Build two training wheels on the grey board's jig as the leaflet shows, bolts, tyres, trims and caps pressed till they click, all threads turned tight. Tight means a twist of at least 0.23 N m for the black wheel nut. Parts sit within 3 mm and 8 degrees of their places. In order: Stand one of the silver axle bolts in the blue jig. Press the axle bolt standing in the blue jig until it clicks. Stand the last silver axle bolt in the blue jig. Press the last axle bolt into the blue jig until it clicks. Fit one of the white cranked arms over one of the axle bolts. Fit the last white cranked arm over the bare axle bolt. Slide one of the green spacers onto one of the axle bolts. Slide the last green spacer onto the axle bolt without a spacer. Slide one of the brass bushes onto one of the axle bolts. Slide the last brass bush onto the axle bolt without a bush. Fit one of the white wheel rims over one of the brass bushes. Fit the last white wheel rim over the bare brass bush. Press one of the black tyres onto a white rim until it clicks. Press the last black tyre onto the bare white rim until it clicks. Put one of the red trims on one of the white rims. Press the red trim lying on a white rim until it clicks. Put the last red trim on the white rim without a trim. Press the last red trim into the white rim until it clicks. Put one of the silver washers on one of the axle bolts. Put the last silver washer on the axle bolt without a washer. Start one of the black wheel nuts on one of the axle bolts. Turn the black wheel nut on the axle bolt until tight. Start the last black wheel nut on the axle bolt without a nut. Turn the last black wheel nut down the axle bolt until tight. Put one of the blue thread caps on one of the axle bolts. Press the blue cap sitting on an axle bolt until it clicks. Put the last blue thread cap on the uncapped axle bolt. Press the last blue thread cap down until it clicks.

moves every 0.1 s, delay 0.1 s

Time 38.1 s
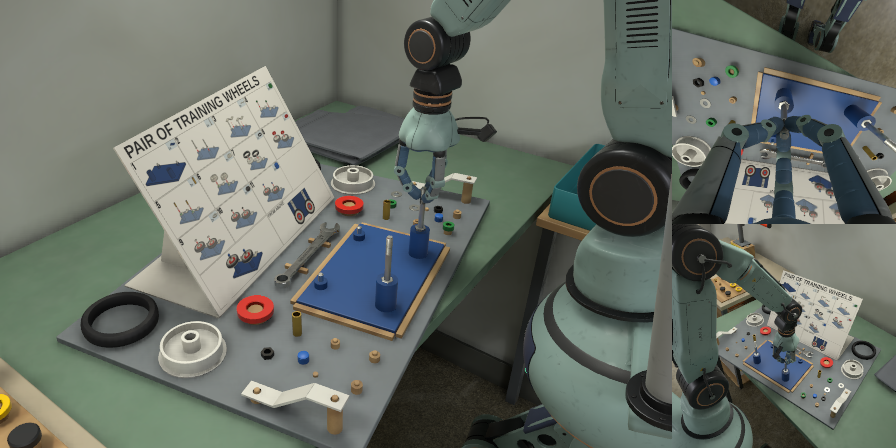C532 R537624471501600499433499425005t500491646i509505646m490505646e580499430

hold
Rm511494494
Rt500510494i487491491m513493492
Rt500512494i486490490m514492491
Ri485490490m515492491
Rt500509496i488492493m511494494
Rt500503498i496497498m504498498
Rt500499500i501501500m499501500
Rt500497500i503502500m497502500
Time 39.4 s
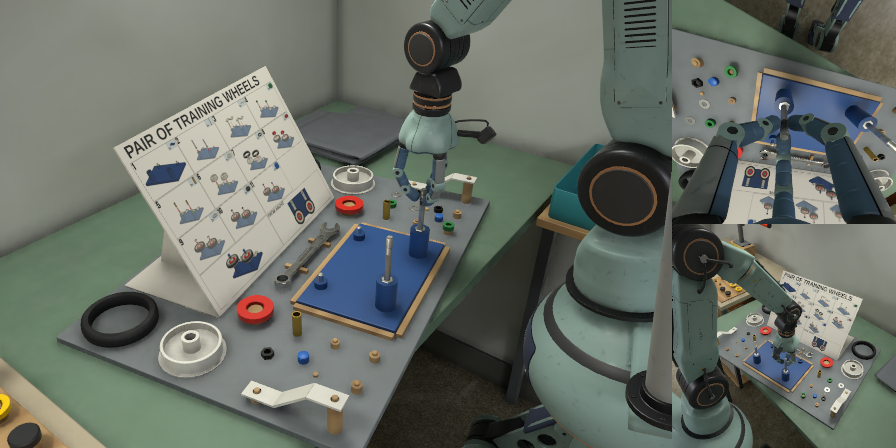C532 R537625471501600499433499425013t500486646i512507647m487507646e579499431

R500499500m500501501
R500493500
R500488500501499501500
R499485500
R499485500501500500500
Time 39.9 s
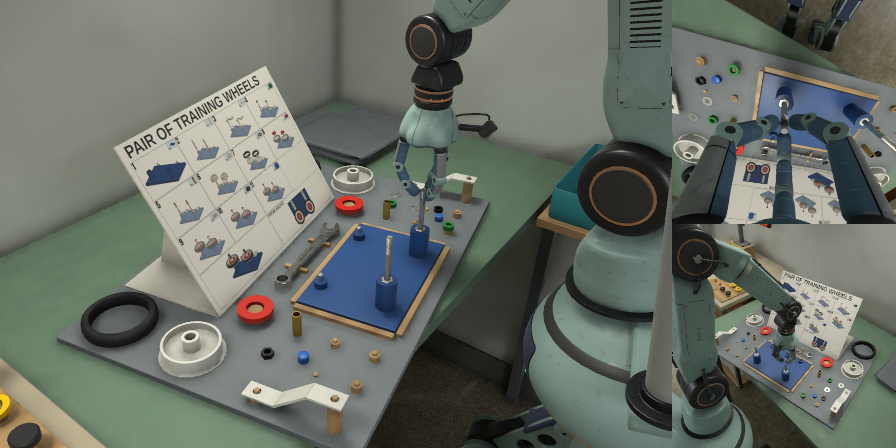C532 R537622471500600500434499425015t500485646i513507647m487508647e581498429

R499491500
hold
R500500500
Rt500504500i495498500m505497500
hold
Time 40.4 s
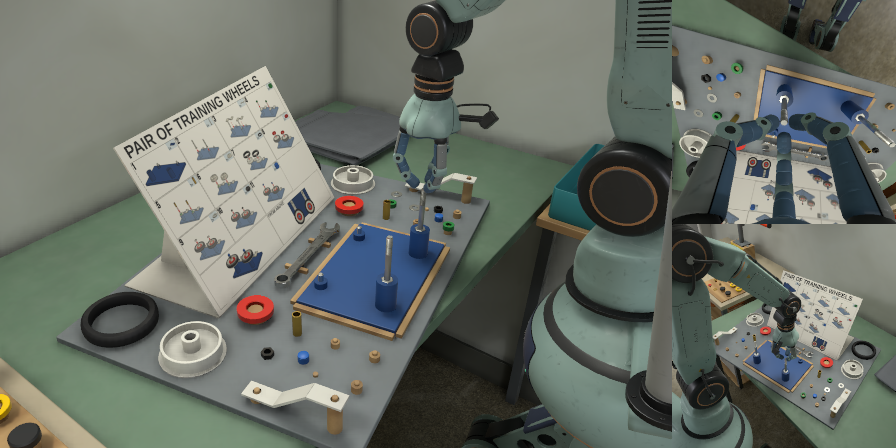C532 R537618471500600500434500425014t500485646i513507647m487508647e584498426

Rt500504500i495497500m505497500
Rt500504500i495497499m505497499
Rt500504501i495497500m505497500
Rt500504500i496497500
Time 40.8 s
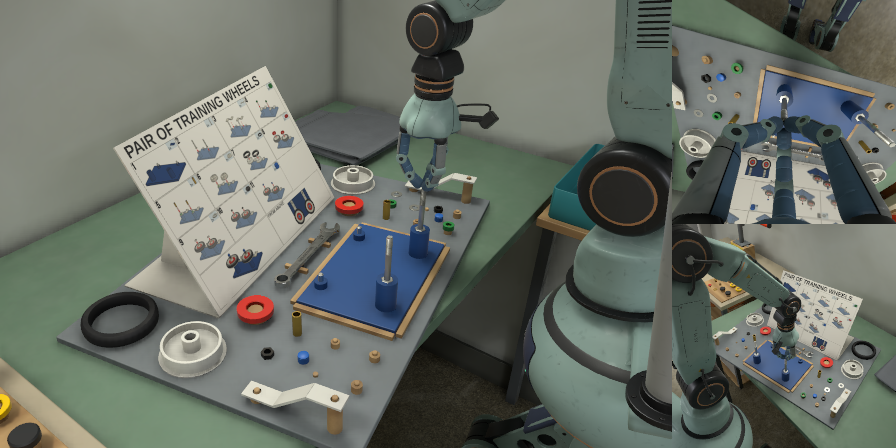C532 R537618471500600500434500425002t500491647i507504647m493504647e584498426

R500501500t500502499i498499499m502499499
R500504500t500505497i493496496m507496496
R500507500
R500510500t500505498
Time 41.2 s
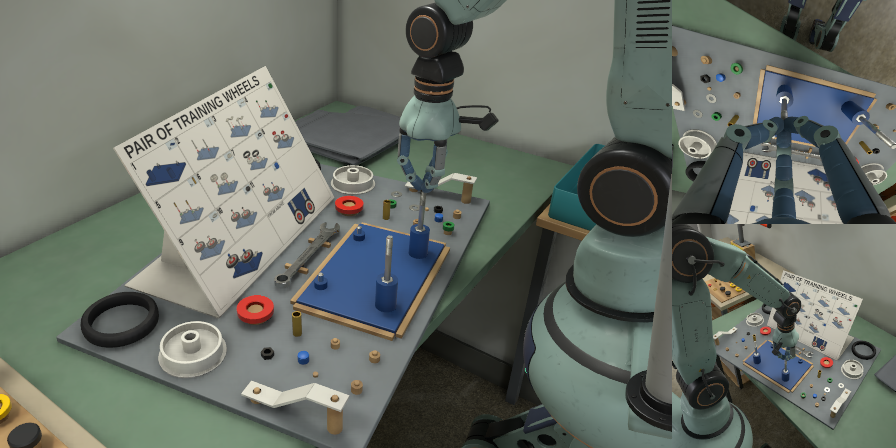C532 R537620471500600500434500425000t500492647i506503647m494503647e584498427

R500512500t500507497i491495495m509495495
R500514500
R501516500
R501517500
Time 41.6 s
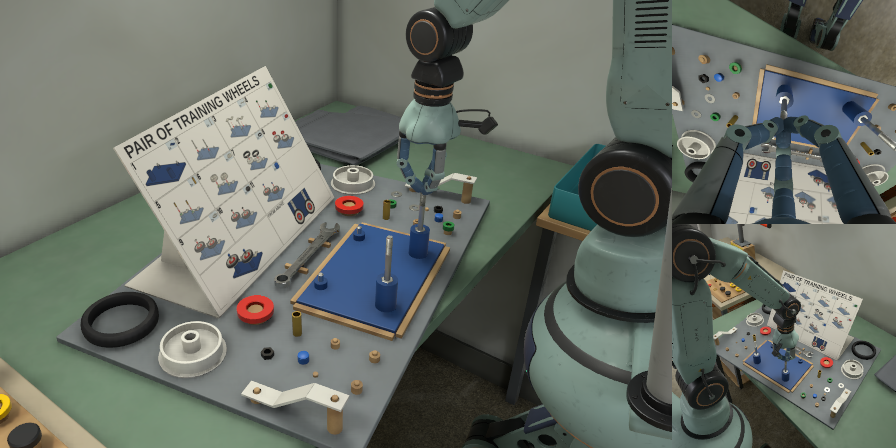C532 R537621471499600501434500425000t500492647i506503646m494503646e583498428

hold
hold
R501511500
R501506500
R501501500
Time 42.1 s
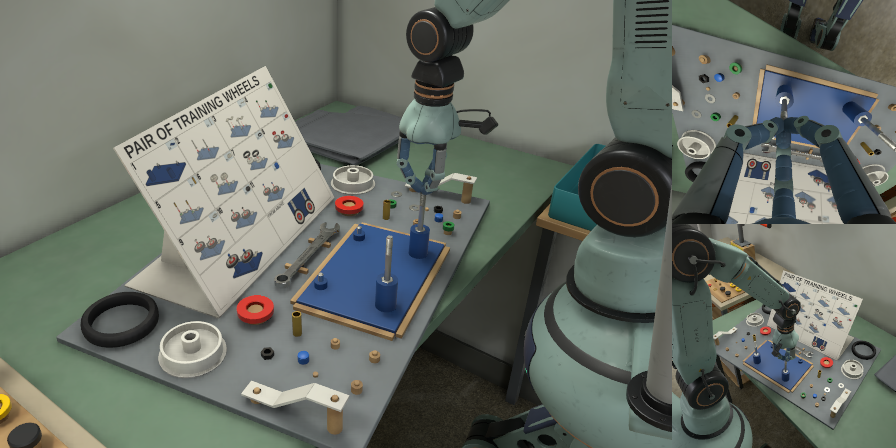C532 R537620471499600501434500425000t500492647i506503646m494503646e583498428

R500496500t500505498i493497497m507496497
R500496500t500502499i498499499m503499499
Rt500494500i505503500m495503500
Rt500493499i507504499m493504499
